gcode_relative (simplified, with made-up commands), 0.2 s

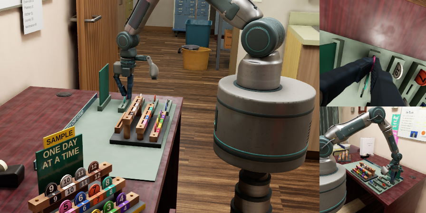R 588 -136 40, 0 0 -100, -99 -17 0, 2. Base. Camera -34 1436 616, 27 -90 -35, -95 -30 3

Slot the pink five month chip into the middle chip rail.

G91 G1 X0.0 Y-0.5 Z11.4 A0.0 B0.0 C0.0 S0.0
